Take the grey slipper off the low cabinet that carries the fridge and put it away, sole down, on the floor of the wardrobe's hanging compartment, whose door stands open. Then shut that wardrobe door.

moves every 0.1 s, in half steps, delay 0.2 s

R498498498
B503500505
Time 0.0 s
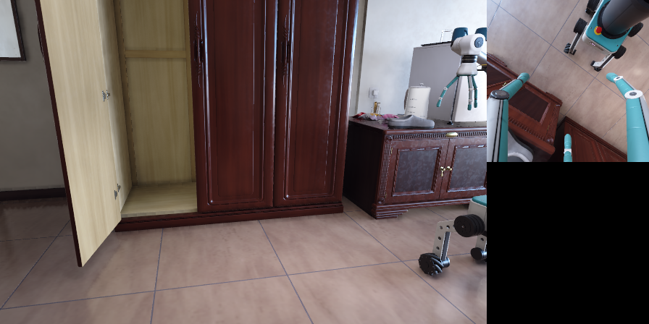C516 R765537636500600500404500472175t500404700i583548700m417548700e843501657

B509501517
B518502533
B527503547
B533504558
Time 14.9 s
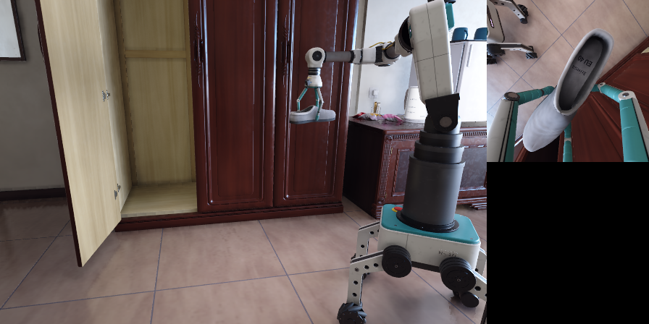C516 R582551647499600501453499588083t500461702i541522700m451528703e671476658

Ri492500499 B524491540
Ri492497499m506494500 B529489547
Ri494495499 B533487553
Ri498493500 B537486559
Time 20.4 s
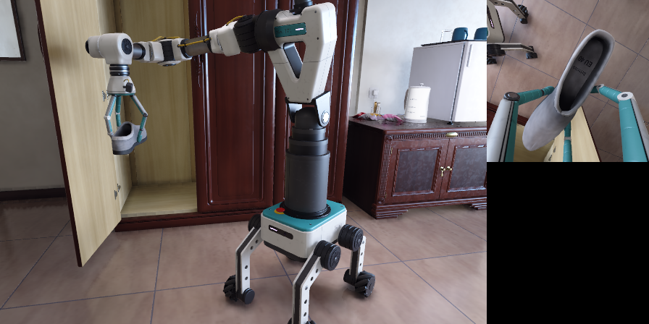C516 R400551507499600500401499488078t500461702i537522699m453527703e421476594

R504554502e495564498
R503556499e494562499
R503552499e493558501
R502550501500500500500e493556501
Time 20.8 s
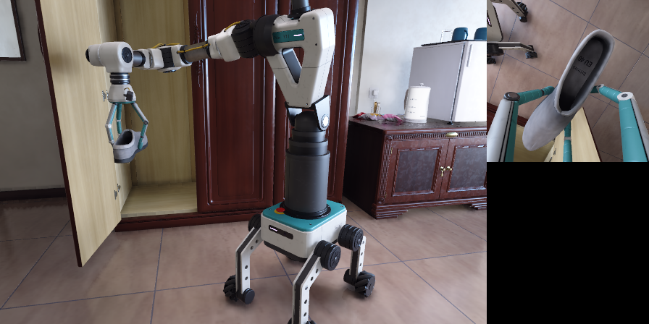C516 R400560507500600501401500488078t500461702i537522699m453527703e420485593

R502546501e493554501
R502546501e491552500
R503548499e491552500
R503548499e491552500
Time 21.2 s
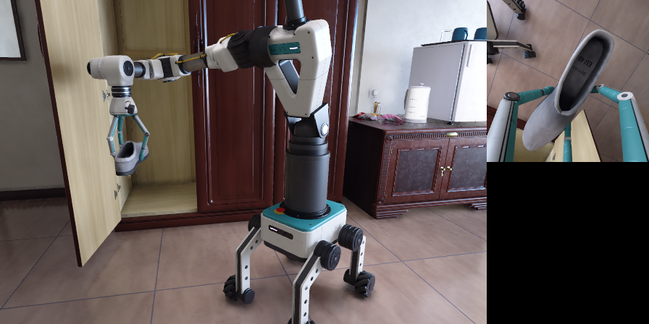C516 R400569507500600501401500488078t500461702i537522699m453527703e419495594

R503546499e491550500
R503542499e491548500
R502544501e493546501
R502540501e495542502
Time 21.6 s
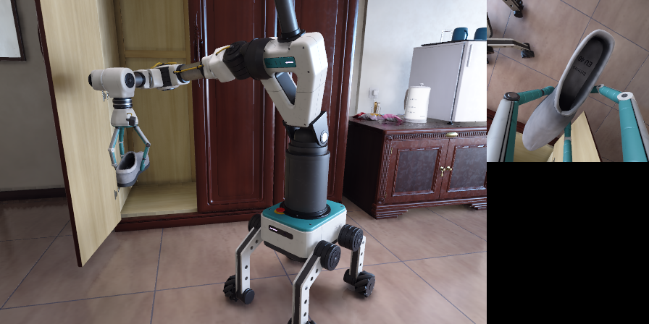C516 R400578507500600501401500488078t500461702i537522699m453527703e417503594

R503532499e495536502
R503518499499500502500e496530505
R501504498e496522505
Re498512504
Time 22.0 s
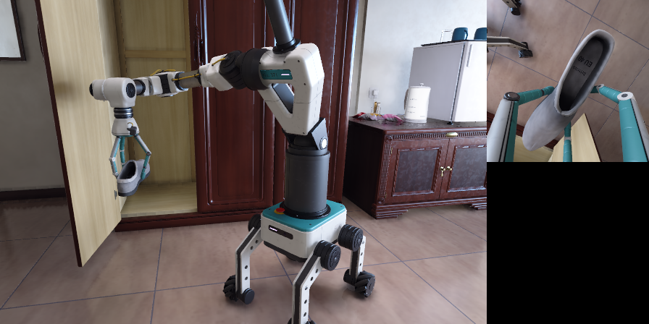C516 R400585507500600501401500488078t500461702i537522699m453527703e416509594

hold
hold
R502500501500500500500
hold
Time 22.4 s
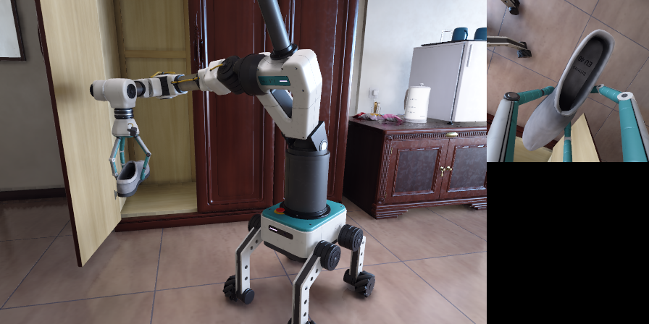C516 R400584507499600500401499488078t500461702i537522699m453527703e416510595

hold
R503498499
R503498497500502500500
R503500493
R506502487500504500500
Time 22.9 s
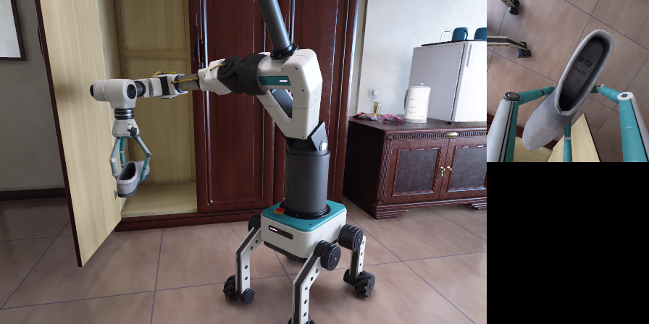C516 R400585507499600500401499488078t500461702i537522699m453527703e416510595

R506504481500506500500e493534481
R506506477500510500500e492542479
R509508471500512500500e491552472
R509512467500516500500e491556467
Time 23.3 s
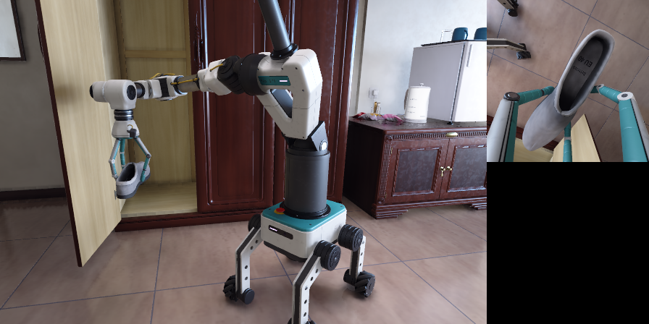C516 R400586504499600500400499490078t500461702i537522699m453527703e415515592

R513514462500518500500e492564459
R514516456500522500500e493570453
R516518450500526500500e494574447
R519522445502532501500e496580441
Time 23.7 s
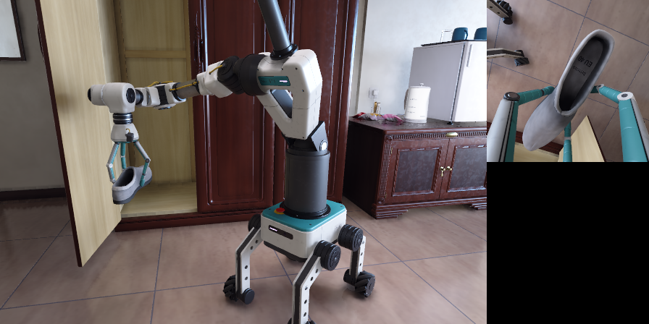C516 R402588498500600500400500500078t500461702i537522699m453527703e413525586

R521526439501538503500e500584432
R524530434499550502500e505586426
R526536433500562500500e512586426
R524540438500572500500e516580431
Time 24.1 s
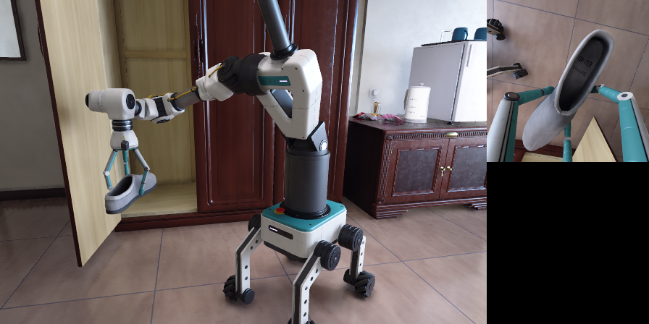C516 R404593489499600500402499520078t500461702i537522699m453527703e413539574

R519544449500580500500e525576441
R514550465499590502500e534574459
R510556483499600502500e548576476
R504564506499608502500e563580496
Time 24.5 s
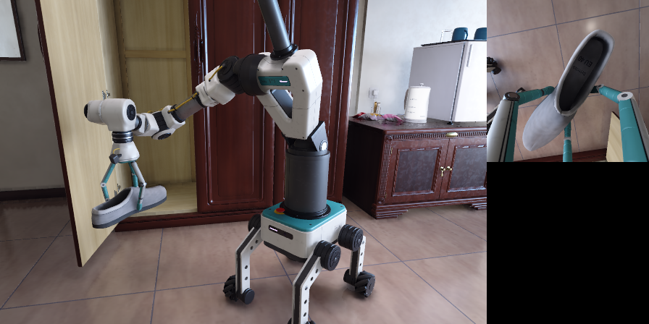C516 R408601478500600501420499560078t500461702i537522699m453527703e417553563

R500572529500612500500e577580515
R499576550500610500500e589576532
R499576565500604500500e595568543
R502574578499598502500e600560550
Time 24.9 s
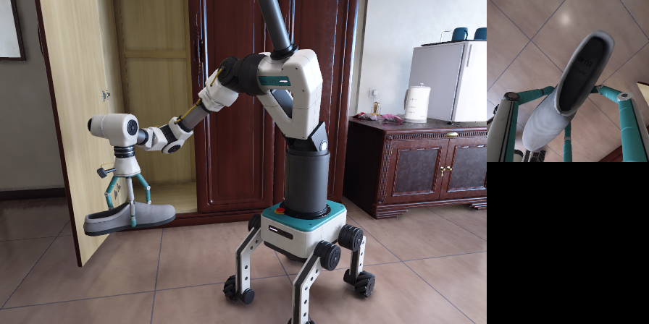C516 R408613480500600500472500596078t500461702i537522699m453527703e429566564

R506574588501590503500e605554555
R511572597502586501500e610546557
R514570603502582501500e617538556
R521568608500578500500e623532554
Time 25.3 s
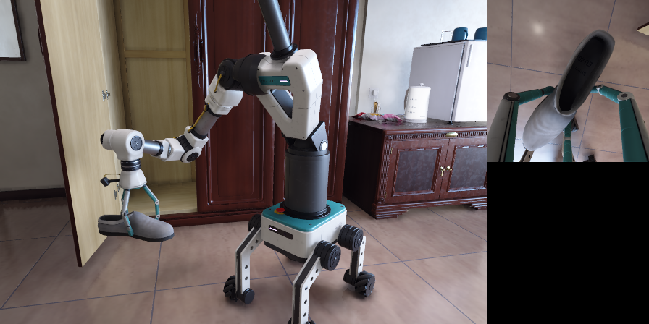C516 R409626493500600500530500595078t500461702i537522699m453527703e447576574

R526566615502576501500e631526551
R533564621502574501500e635520546
R538562628502572501500e639512542
R547560634502570501500e644504537
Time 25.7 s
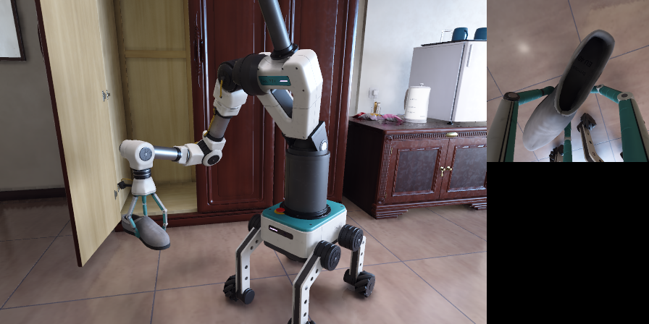C516 R412639512501600500571500570078t500461702i537522699m453527703e470581583

R553556639502570501500e646496532
R560550642502570501500e648488523
R568544645502568501500e644478517
R575538644502564501500e638472510
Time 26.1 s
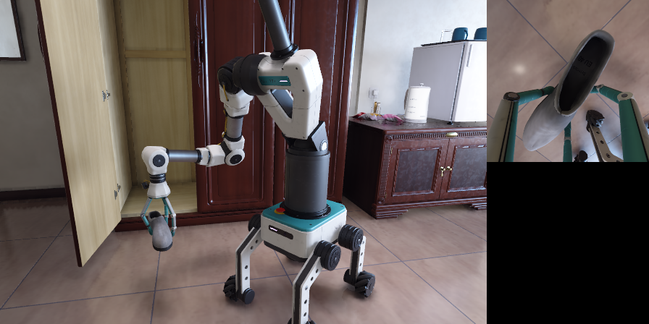C516 R420650536501600499594500534078t500461702i537522699m453527703e496581590

R577532641502560501500e627468505
R578526632502554501500e615466500
R576518623502550501500e601466496
R572510612502544501500e588466494
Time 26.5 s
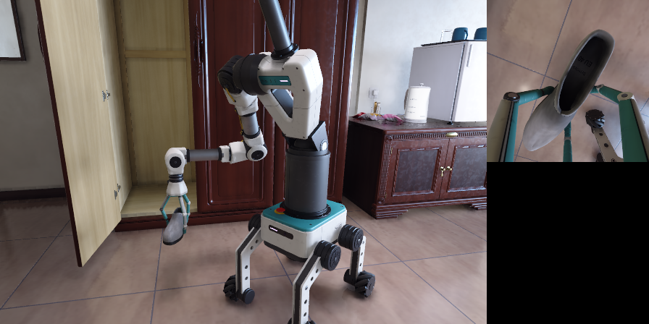C516 R432657560501600499600499496078t500461702i537522699m453527703e520575591

R568506601502540501500
R561502587502534501500
R553500572502528501500
R542498557500522500500
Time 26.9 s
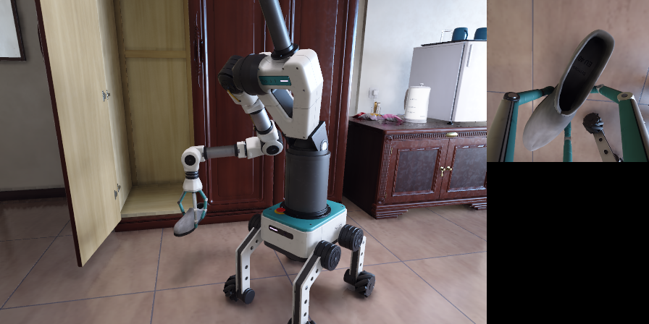C516 R445659580500600500595500470078t500461702i537522699m453527703e534569590

R530498540500516500500
R518496524
hold
hold
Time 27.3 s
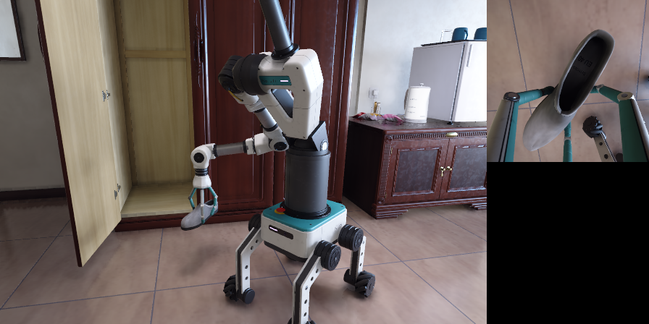C516 R452659589500600500591500458078t500461702i537522699m453527703e540566590

hold
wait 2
R499498497
hold
hold
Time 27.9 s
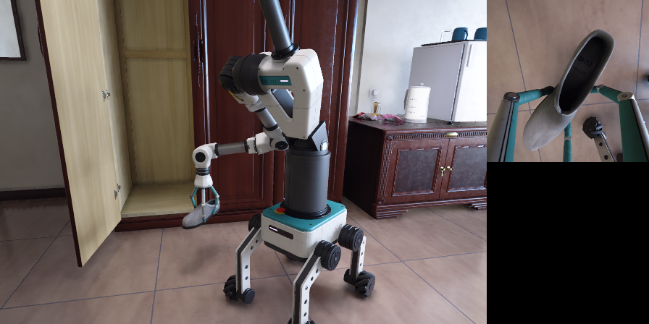C516 R452659590500600500590500457078t500461702i537522699m453527703e540566590

hold
hold
B502496499
B504488497
B507478495
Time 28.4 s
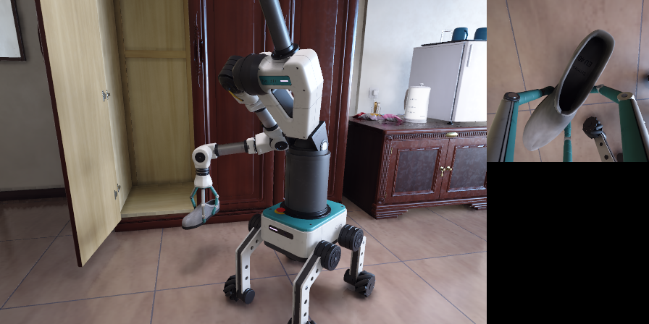C516 R452659590500600500590500457078t500461702i537522699m453527703e539566590

B509469494
B512460492
B514453489
B516448488
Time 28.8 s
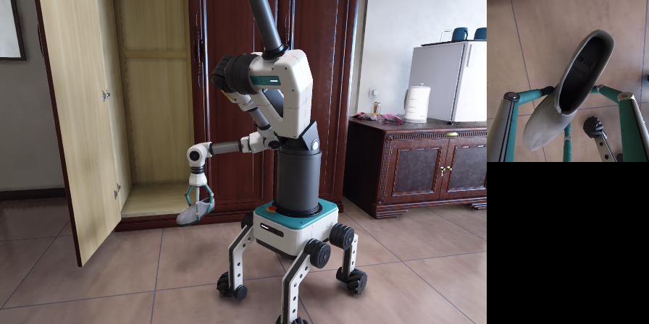C516 R441659598500600500589500455078t500461702i537522699m453527703e529566597

B517443487
B519439486
B520437486
B520436485
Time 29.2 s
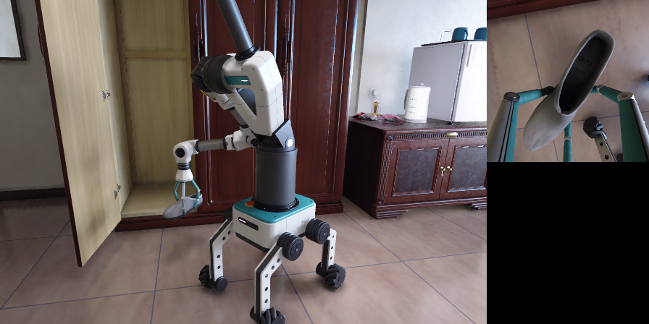C516 R421659616500600500588500452078t500461702i537522699m453527703e508566611

B519435485
B519437486
B518440486
B517444487
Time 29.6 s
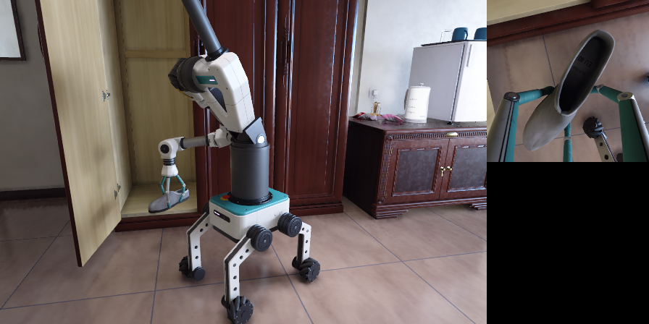C516 R399660636500600500585500448078t500461702i537522699m453527703e486566627

B515449489
B513456490
B511464491
B509472493
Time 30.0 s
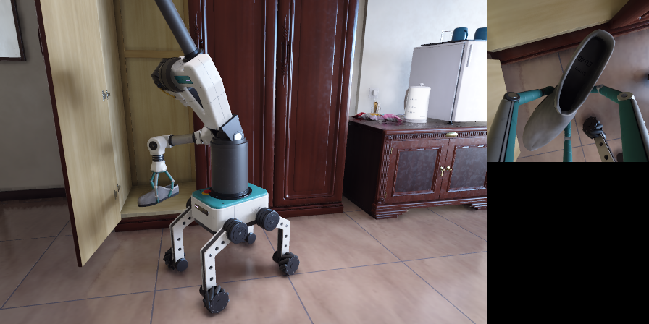C516 R382660654500600500583500445078t500461702i537522699m453527703e469566641

B506480496
B503490498
hold
hold
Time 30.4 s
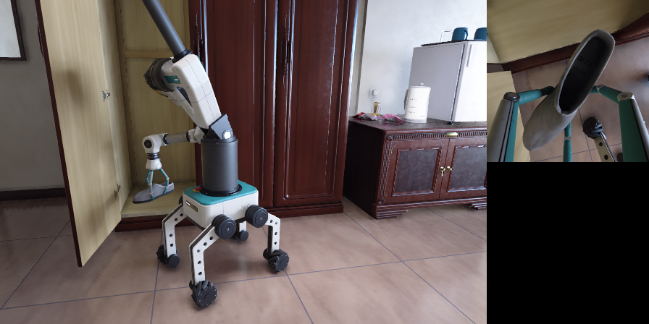C516 R375660661500600500583500444078t500461702i537522699m453527703e463566647

hold
hold
hold
hold
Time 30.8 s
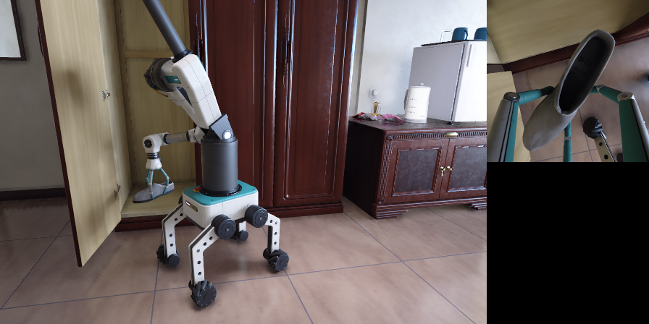C516 R376659660500600500583500444078t500461702i537522699m453527703e463566647

hold
hold
R509514496500510500500
R515528498500520500500
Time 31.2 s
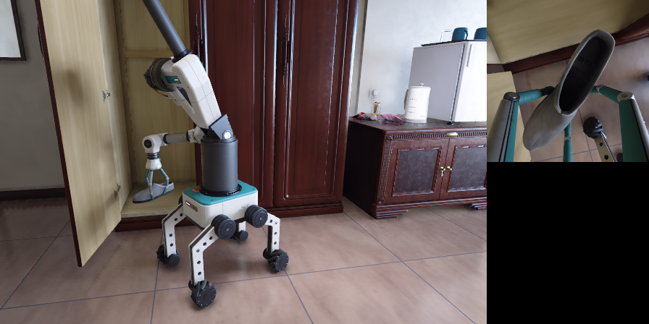C516 R376659661500600500583500444078t500461702i537522699m453527703e462566647

R514538510500530500500
R505534533499536502500
R495528557501542502500
R489524576502544501500
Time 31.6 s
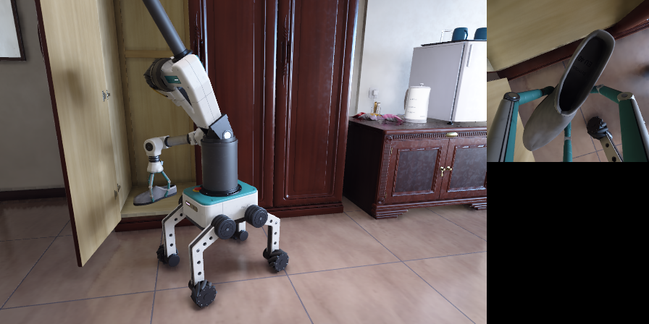C516 R377665662500600500573500432078t500461702i537522699m453527703e462569643

R480520592502546501500e449528511
R473518603500546500500e438528520
R469520612500546500500e430526528
R467522619502546501500e421522538
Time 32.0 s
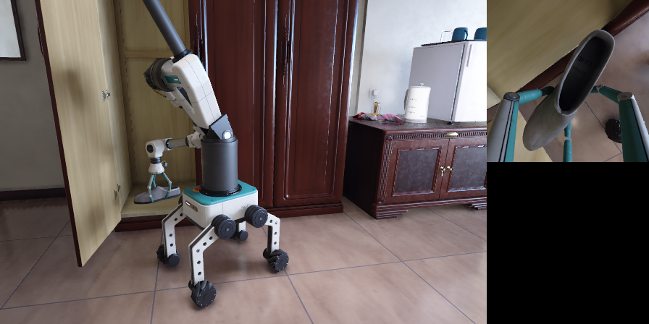C516 R374670677500600500552500414078t500461702i537522699m453527703e455573644

R466528623502542501500e413518544
R463532625502538501500e405514548
R463542618502530501500e399508551
R467550609502522501500e397502550
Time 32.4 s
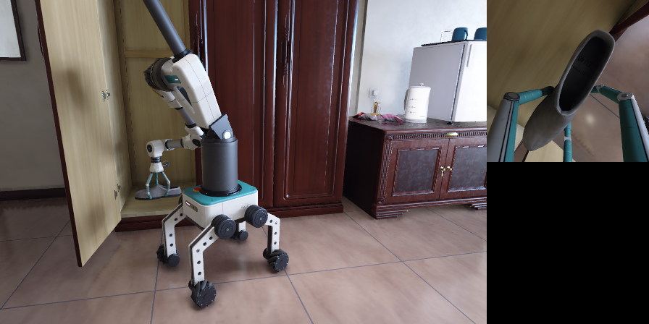C516 R368675698500600499528499404078t500461702i537522699m453527703e441576651

R473556590e401498541
R479560569
R485560546
R491556531e434488529
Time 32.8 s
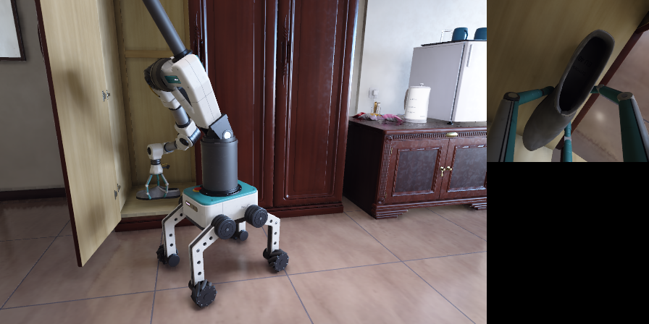C516 R363685715500600499519499402078t500461702i537522699m453527703e423576659

R495548517
R499538510
R501524504
R500510500
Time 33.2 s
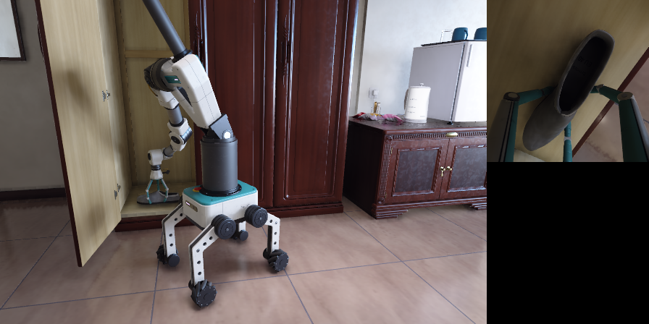C516 R361695719500600500519500402078t500461702i537522699m453527703e414574663

hold
Ri504501500
Ri506501500
R502498499i508502500
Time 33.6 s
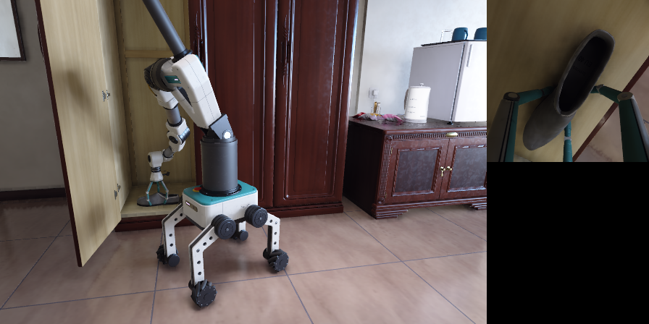C516 R361696720500600500519500402077t500461702i537522699m453526703e412574663

Rt500481501i516509500m486508499
Rt500481501m489506500
Rt500481501i512508500m486507499
Rt500481499i507505501m492504500
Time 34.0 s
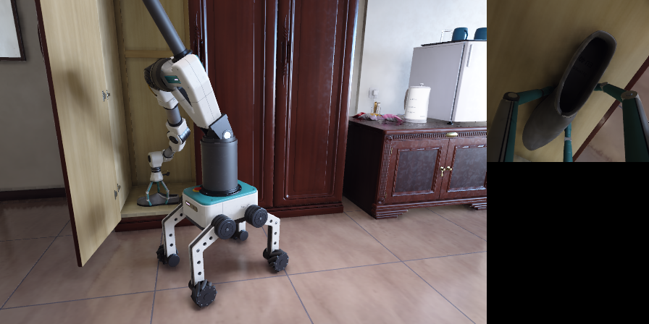C516 R361696720500600500519500402105t500448703i552530700m444532703e413575663

Rt500482498i505503501m492505499
Rt500486499i505503501m493505500
Rt500491500i505503501m492505499
Rt500494500i506503500m493504499
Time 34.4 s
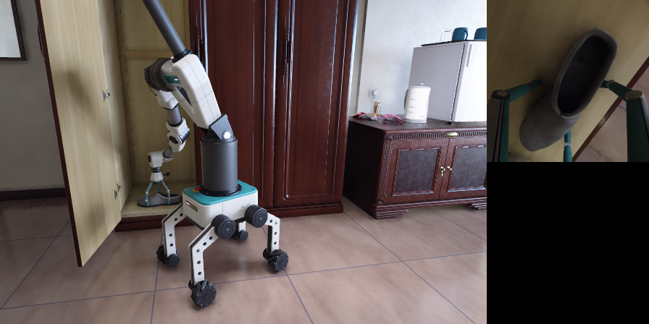C516 R361696720500600500519500402133t500427701i560535700m434538702e413575663

Rt500493500i506503500m493504499
Rt500493500i506503500m494504499
Rt500493499i505503500m494504499
Rt500493499i505503500m494503499
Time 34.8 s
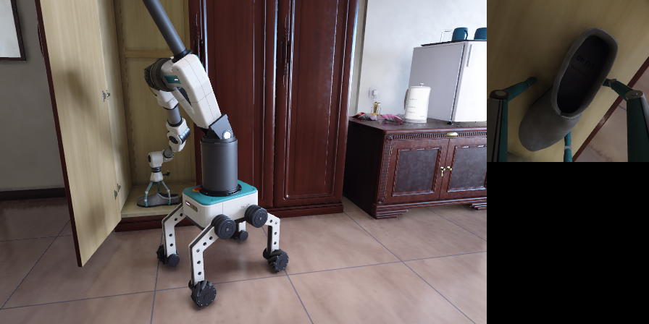C516 R361696720500600500519500402152t500417701i568539701m425543701e413575663

Rt500493499i505503500m494503499
Rt500494500i505503500m495503499
Rt500494499i505503499
Rt500495499i505503499
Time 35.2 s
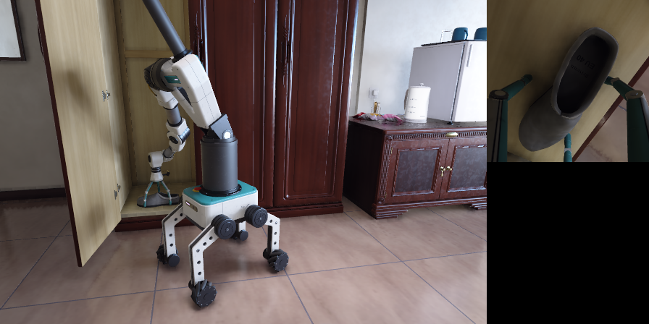C516 R361696720500600500519500402169t500408700i575543701m418547700e413575663

Rt500497499i505503499
Ri504502500
R502496501i504502500
hold
hold
